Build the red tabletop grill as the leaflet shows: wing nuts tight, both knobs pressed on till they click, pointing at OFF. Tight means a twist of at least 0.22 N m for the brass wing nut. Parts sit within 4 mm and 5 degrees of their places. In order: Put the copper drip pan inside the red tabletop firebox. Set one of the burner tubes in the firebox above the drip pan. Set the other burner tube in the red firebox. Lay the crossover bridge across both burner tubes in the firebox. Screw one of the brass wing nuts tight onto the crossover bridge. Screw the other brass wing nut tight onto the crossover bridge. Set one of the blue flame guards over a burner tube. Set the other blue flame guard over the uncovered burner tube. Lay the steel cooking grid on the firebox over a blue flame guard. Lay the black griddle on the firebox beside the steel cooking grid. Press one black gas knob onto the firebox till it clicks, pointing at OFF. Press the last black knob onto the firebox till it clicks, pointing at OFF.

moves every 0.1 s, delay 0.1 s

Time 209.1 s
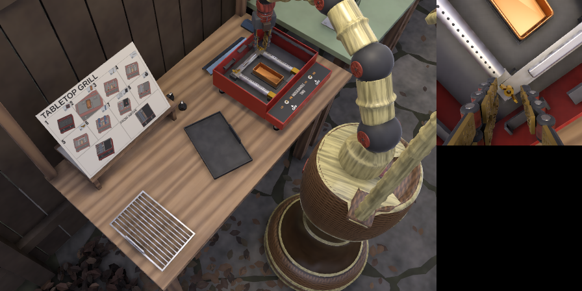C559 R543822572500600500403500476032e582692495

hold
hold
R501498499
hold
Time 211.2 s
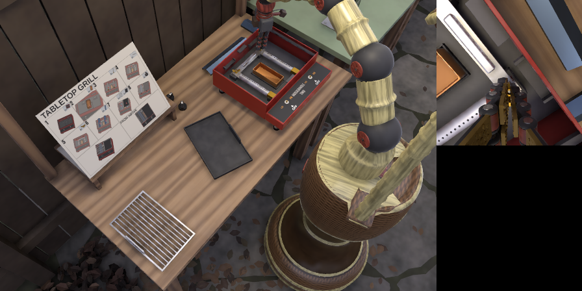C559 R543822572500600500485500599003e582692495

R502497500500559500500
R502497499500559500500
R502497499501559500500
R502497499500559500500
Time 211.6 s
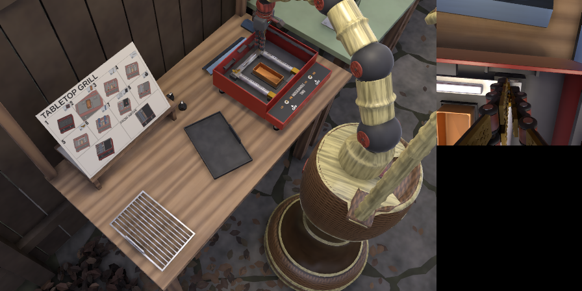C559 R543822572500600500570500571003e583692495

R502497498500560500500
R502497498500560501500
R502497498500559500500
R501497497500559500500
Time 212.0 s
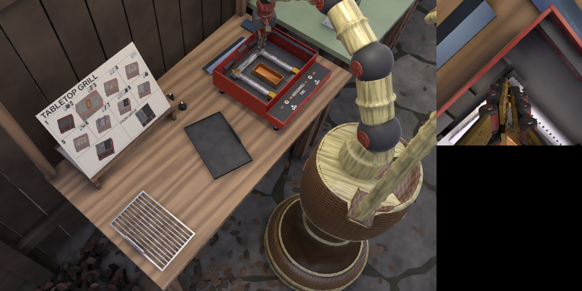C559 R543822572500600500600500506003e583692495

R501497497500559500500
R501497497500559500500
R501497497500559500500
R500497497500559500500
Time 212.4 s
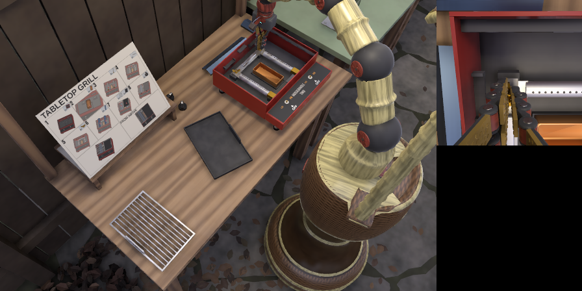C559 R543822572500600500564500424003e583692495

R500497497500560500500
R500497497500560500500
R499497498500559500500
R499497498500559500500
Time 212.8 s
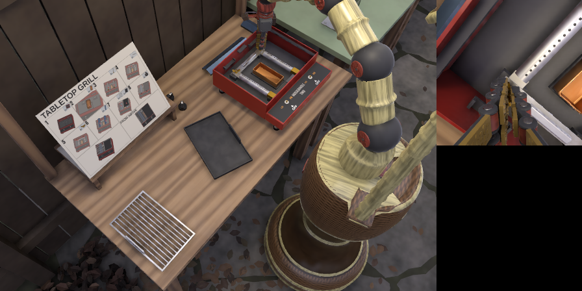C559 R543822572500600500487500401003e583692495

R499497498501559500500
R499497498501555500500
R499497499500536501500
R499497499500515501500
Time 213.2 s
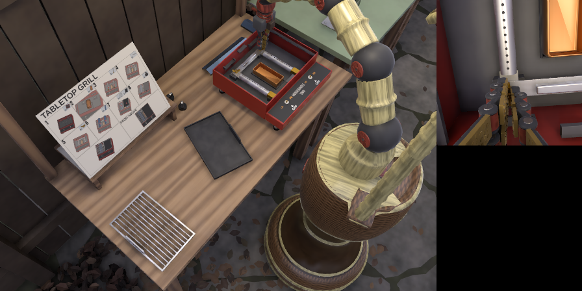C559 R543822572501600500427501431003e582692494

hold
hold
R499497499500500500516
hold
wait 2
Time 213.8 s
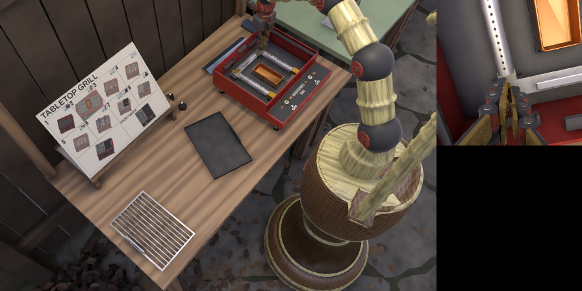C559 R543822572501600500423500436003e582692495

hold
hold
hold
hold
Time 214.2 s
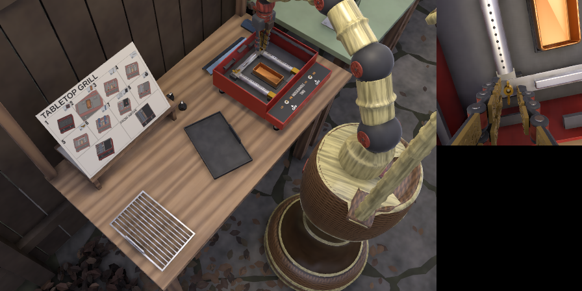C559 R543822572500600500423500436022e582692495

R501497498
R501491498
R501486499501496500500
R500487499501477500500
R501494498500455500500
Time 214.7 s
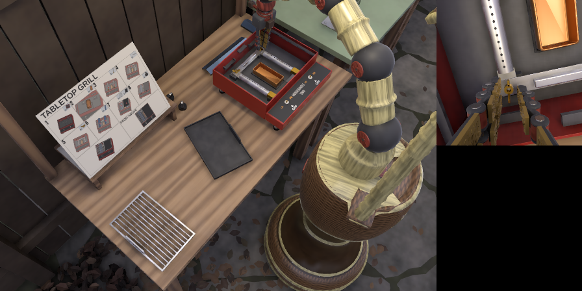C559 R543818572500600501426501433022e583690493

R501499498499443500500
R501499499500441500500
R501499499500441500500
R501498498500441500500
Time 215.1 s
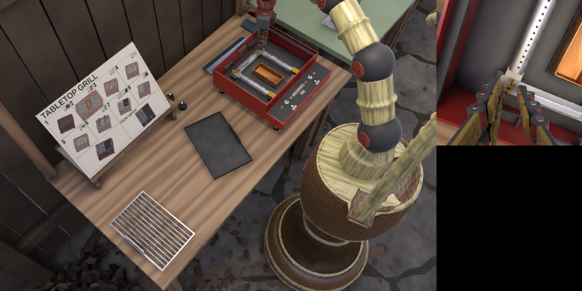C559 R543818572500600500495500400022e583690493

R501498498500441500500
R501498499500441500500
R501498499500441500500
R501498499500441499500
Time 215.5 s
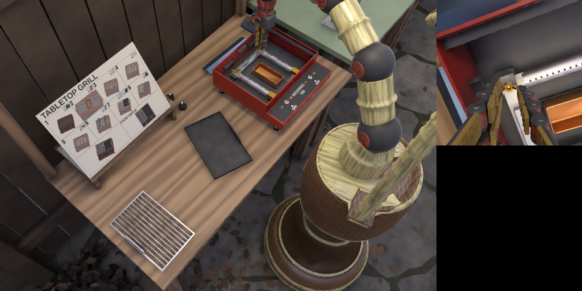C559 R543818572500600500563500422022e583690494

R500498499501441500500
R500498499501441500500
R501498499500441500500
R501498499500440499500
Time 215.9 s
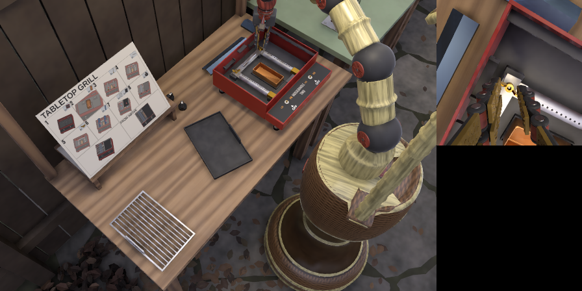C559 R543818572500600500600500494022e583690493

R500498499500441500500
R500498499500441500500
R500498499500441500500
R500498499501441500500
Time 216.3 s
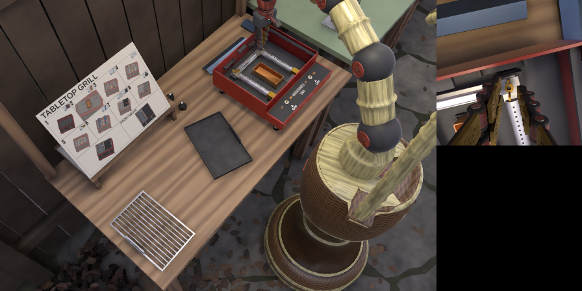C559 R543818572500600500564500577022e583691494

R500498499501441500500
R500498498500441499500
R500498498500441499500
R500498498500441500500
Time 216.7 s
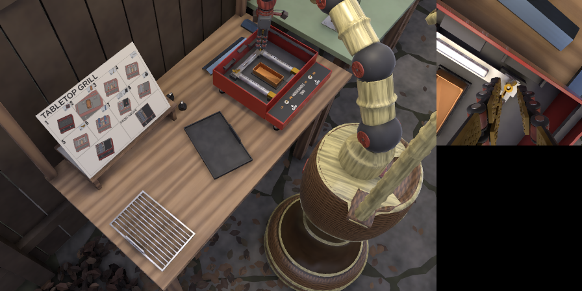C559 R543818572500600500497500600022e583691494

R500498499500440500500
R501498498500440500500
R500498498501441500500
R500498498501441500500
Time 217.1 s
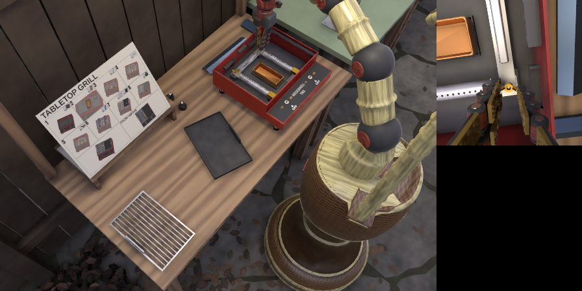C559 R543818572500600500423500564022e583691494

R500497498500441500500
R501498498500445500500
R501500499500464500500
R501503499
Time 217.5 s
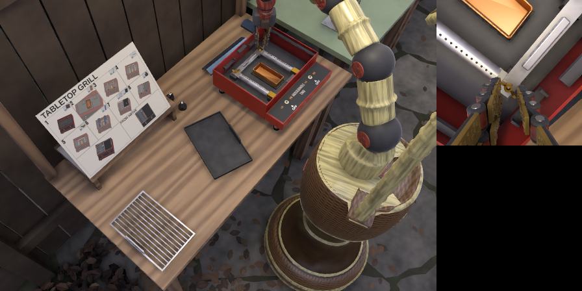C559 R543818572500600500402500481022e583691494

R501506499
R501508498500500500500
R501505498
hold
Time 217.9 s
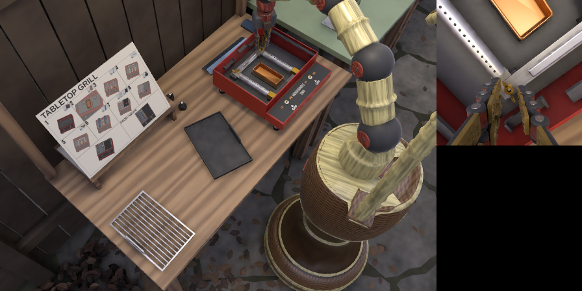C559 R543821572500600500403500476022e583692494

R500497499
R500497499501500500478
R500498499
R500498499500500500500
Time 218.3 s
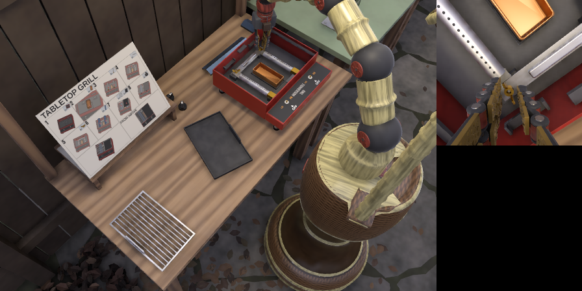C559 R543822572500600500403500476022e583692494

hold
hold
hold
hold
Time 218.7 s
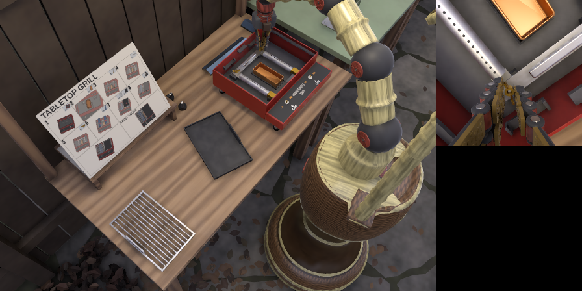C559 R543822572501600500403500476011e582692495

hold
hold
hold
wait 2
R500497499500523501500
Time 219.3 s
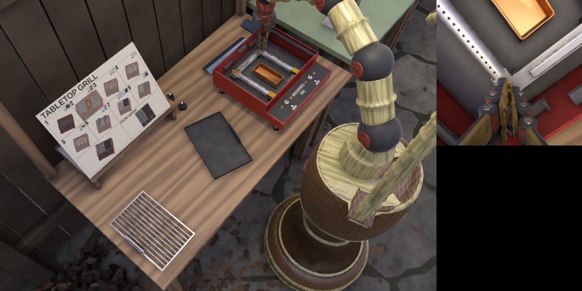C559 R543822572500600500403500476003e582692495

R500497499501546501500
R500497499501559500500
R500497499500559500500
R500497499500559500500
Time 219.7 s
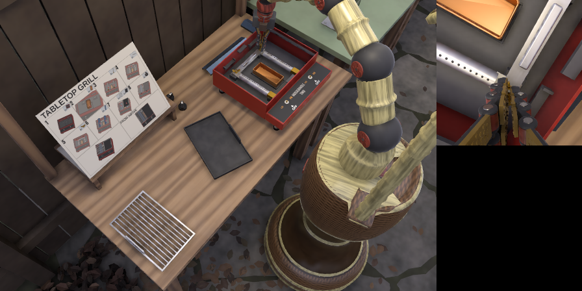C559 R543822572500600500407500536003e582692495

R500497499500559501500
R500497499500560501500
R500497500500560500500
R500497500500559500500
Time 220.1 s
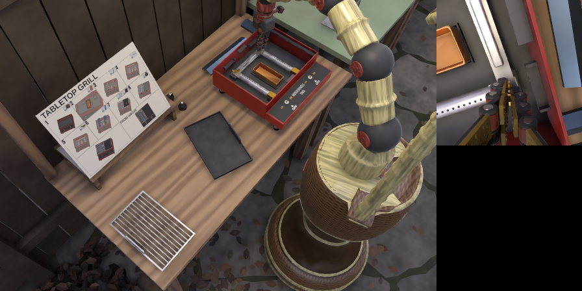C559 R543822572500600500455500589003e583692495

R501497499500559501500
R501497499501559501500
R501497499501559500500
R501497499500559500500
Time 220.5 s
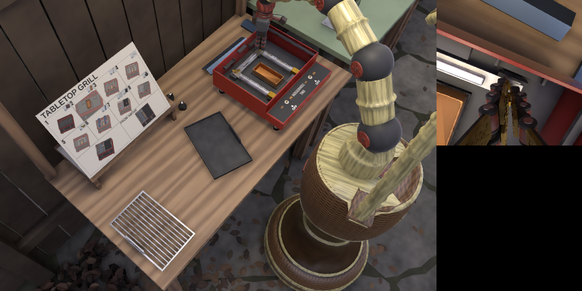C559 R543822572500600500535500594003e583692495

R501497499500560501500
R501497499500560501500
R501497499500559500500
R501497499501559500500
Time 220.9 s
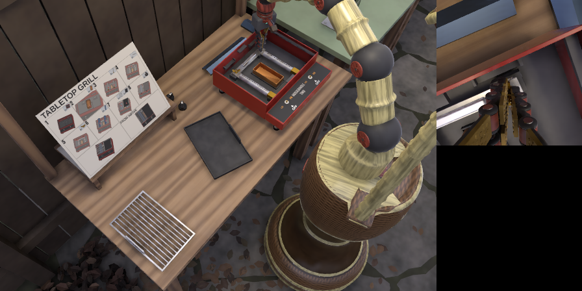C559 R543822572500600500596500527003e583693495

R501497498501559500500
R501497498501560501500
R501497498501559501500
R501497498500559500500
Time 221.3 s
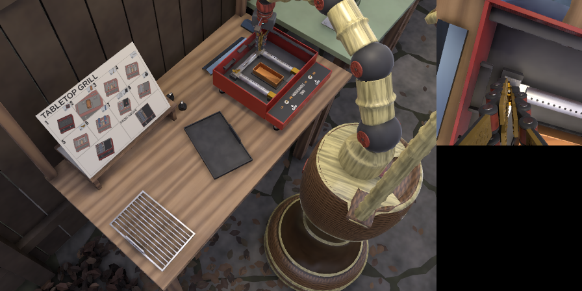C559 R543822572500600500585500447003e583692495

R501497498500559500500
R501497498500560500500
R500497498500560500500
R500497498500559500500
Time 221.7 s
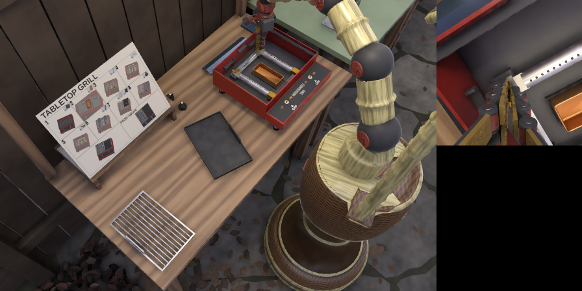C559 R543822572500600500517500402003e583692495

R500497498500559500500
R500497498501559500500
R500497498501556500500
R500497498500536501500
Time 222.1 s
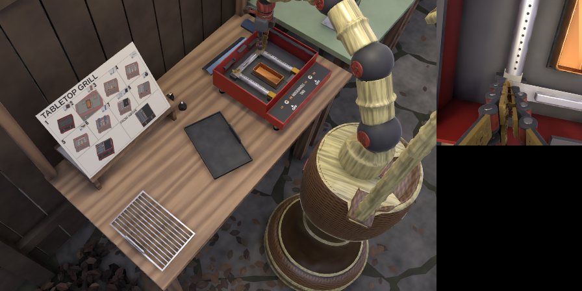C559 R543822572500600500448500415003e583692495

R500497498500515501500
hold
hold
R500497498500500500516
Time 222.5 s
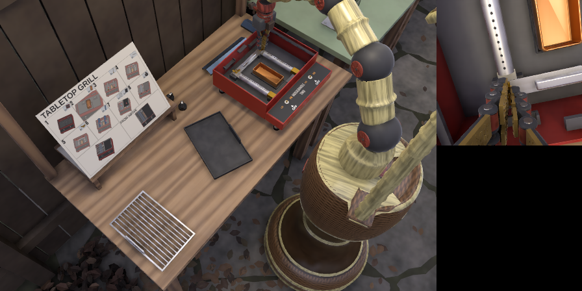C559 R543822572500600500423500436003e583692495

hold
hold
hold
hold
hold
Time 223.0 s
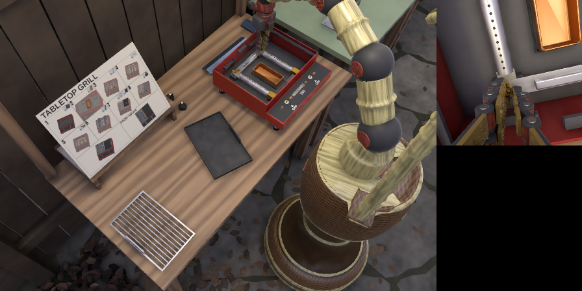C559 R543821572500600500423500436017e582692494

hold
hold
R501497499
R501491499
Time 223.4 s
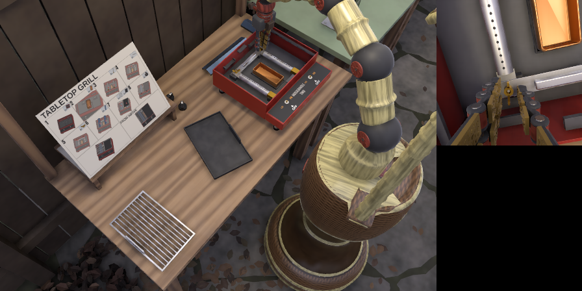C559 R543822572500600500423500436022e582692495

R501486499501496500500
R500488498501476500500
R501494497500455500500
R501499498499444500500
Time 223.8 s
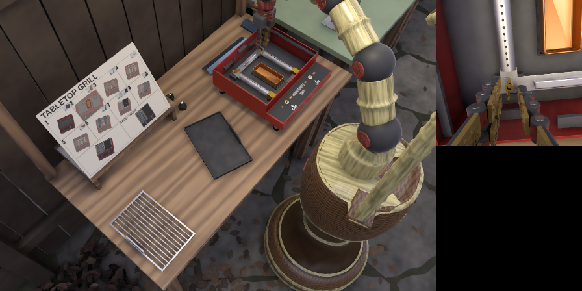C559 R543818572500600501438501421022e583690493

R501499500500441500500
R501499499500441500500
R501497498500441499500
R501497498500441499500
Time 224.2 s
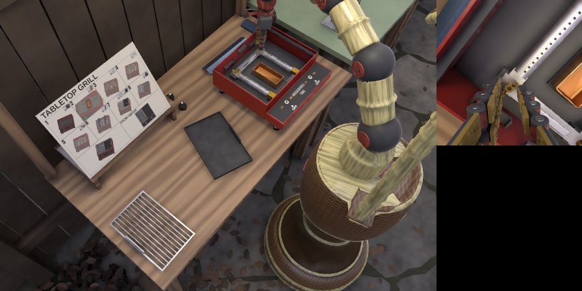C559 R543818572500600500515500401022e583691494

R500498499500440500500
R501499499500441500500
R501498499500441500500
R501498499500441500500
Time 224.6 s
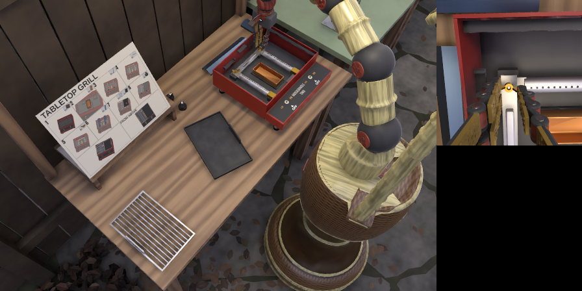C559 R543818572500600500584500445022e583691494

R500498499500441500500
R500498499500441500500
R500498499500441500500
R501498499500441500500
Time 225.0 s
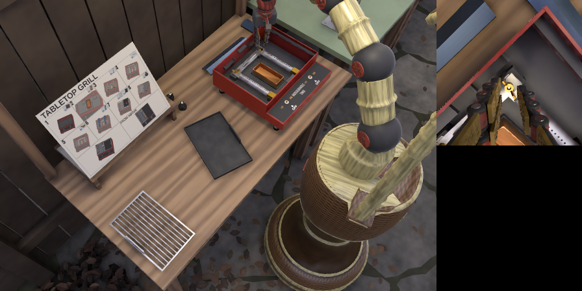C559 R543818572500600500597500525022e583691494

R501498499501441500500
R500498499501441500500
R500498499500441500500
R500498498500441499500
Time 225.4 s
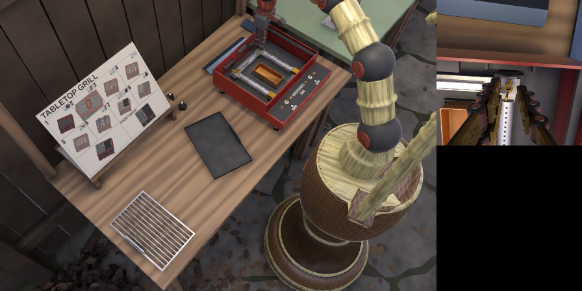C559 R543818572500600500547500588022e583690494

R500498499500440499500
R500498498501440500500
R500498498500441500500
R501498498500441500500
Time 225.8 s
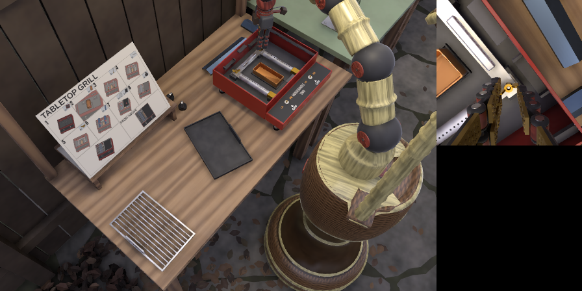C559 R543818572500600500456500590022e583691494

R500498499500441500500
R500498499500441500500
R500498498500441500500
R501498498501441500500
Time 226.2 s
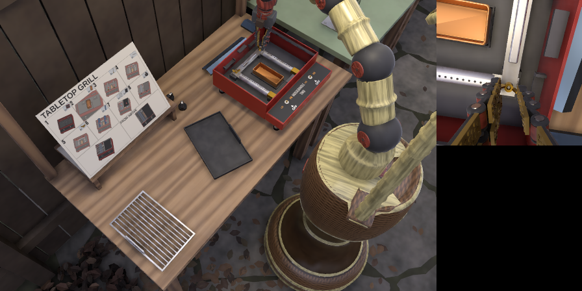C559 R543818572500600500408500538022e583691494

R501498498501445500500
R501500498500464500500
R500502498500485500500
R500506499
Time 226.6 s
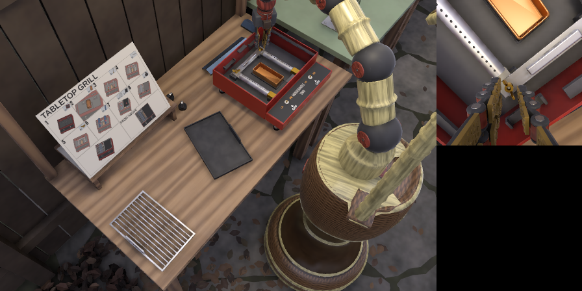C559 R543819572500600500403500476022e583691494

R500508499
R501506498
hold
hold
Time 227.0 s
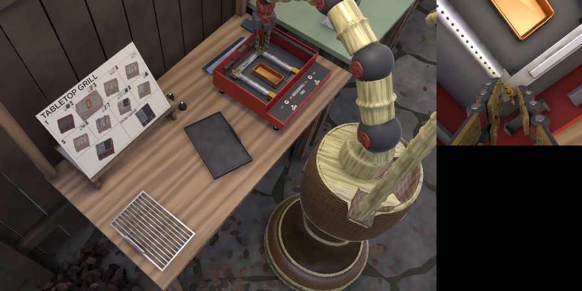C559 R543822572500600500403500476022e583692495

R501497499500500500478
hold
hold
R500498499
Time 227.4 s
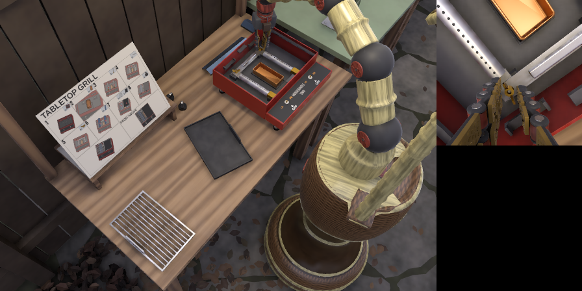C559 R543822572500600500403500476017e583692495

hold
hold
hold
hold
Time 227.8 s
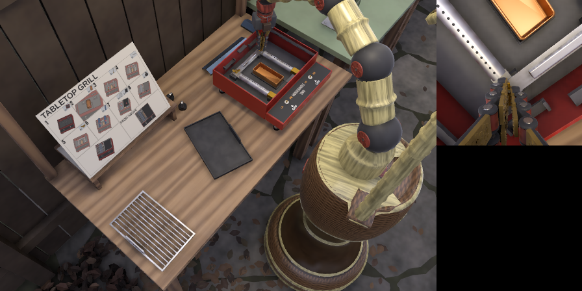C559 R543822572500600500403500476003e582693495

hold
hold
R500497499500523500500
R500497499500546500500
R500497499500558501500
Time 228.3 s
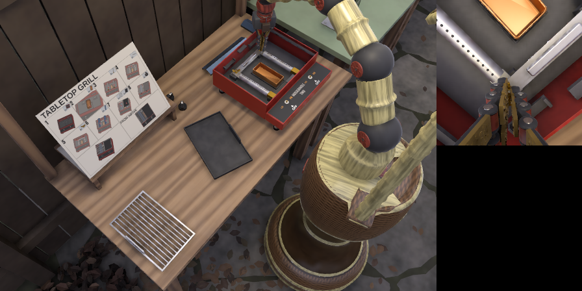C559 R543822572500600500400500506003e582693495

R500497499501559501500
R500497500500560500500
R500497500500560500500
R500497500500559500500
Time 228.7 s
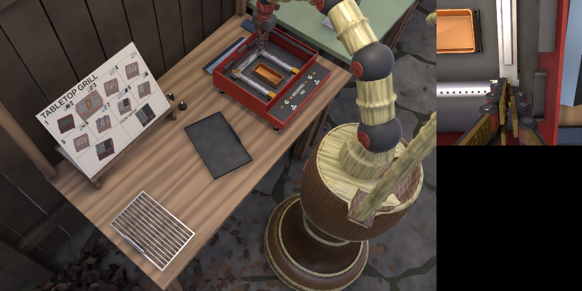C559 R543822572500600500437500578003e582693495

R501497500501559500500
R501497500500559500500
R501497500501559500500
R501497499501559500500
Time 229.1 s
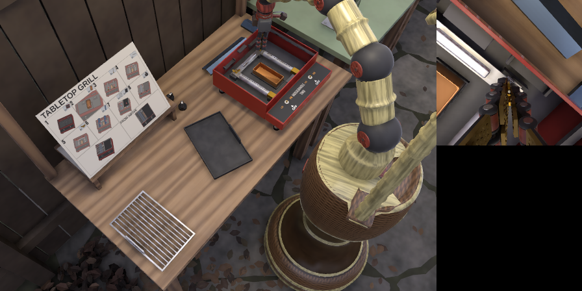C559 R543822572500600500515500599003e582693495

R501497499501559500500
R501497499500560501500
R502497499500560501500
R502497499500559501500
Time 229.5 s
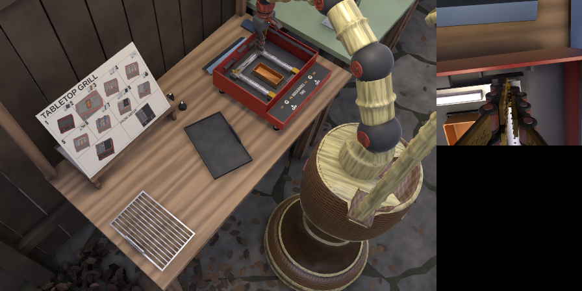C559 R543822572500600500577500563003e582693495

R502497498501559500500
R501497498501559500500
R501497498500560500500
R501497498500560501500
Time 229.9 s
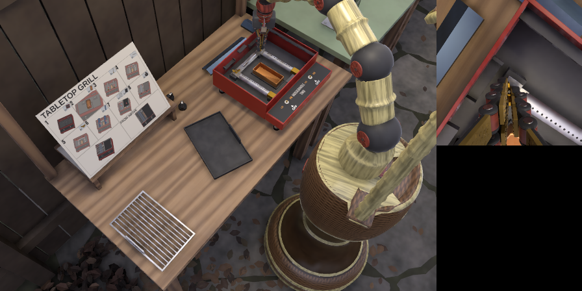C559 R543822572500600500597500475003e583693495

R501497498501559501500
R501497498500559500500
R501497498500559500500
R500497498500559500500
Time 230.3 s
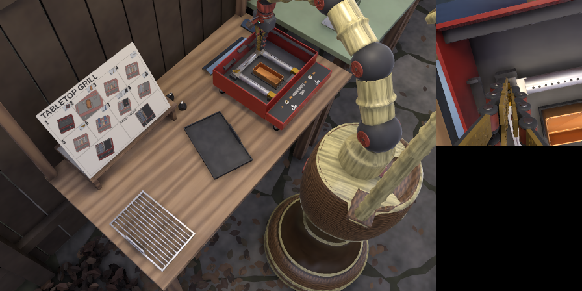C559 R543822572500600500556500417003e583692495

R500497498500559500500
R500497498500560500500
R500497498501560500500
R500497498501559500500
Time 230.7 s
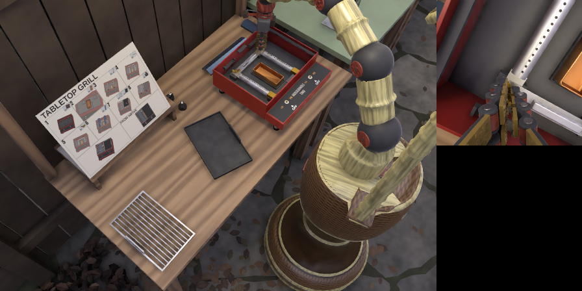C559 R543822572500600500466500406003e583692495

R500497498500555501500
R500497498500536501500
R500497499500515500500
hold
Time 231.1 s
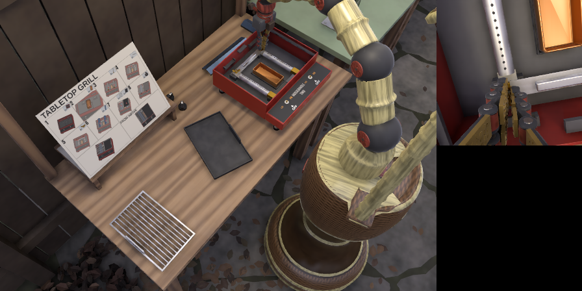C559 R543822572500600500424500435003e583693495

hold
R500497499500500500516
hold
hold
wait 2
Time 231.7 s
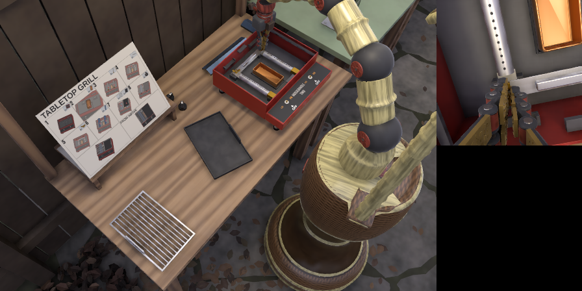C559 R543822572500600500423500436004e582693495

hold
hold
hold
R501497498
R501491498
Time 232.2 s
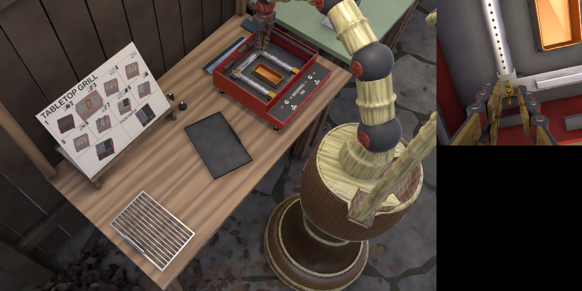C559 R543822572500600500423500436022e582693495

R500486498501497500500
R500487499501479500500
R501494498500459500500
R501499498499448500500
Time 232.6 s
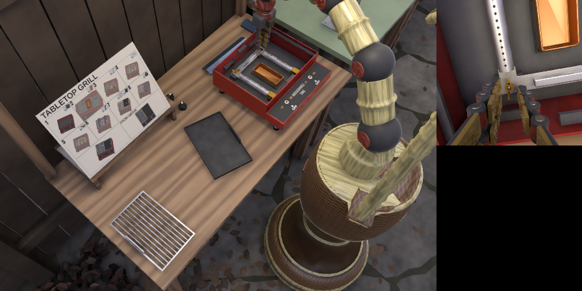C559 R543818572500600501430501428022e583690493

R501499499500445500500
R501499499500445500500
R501498498500445500500
R501498498500446500500
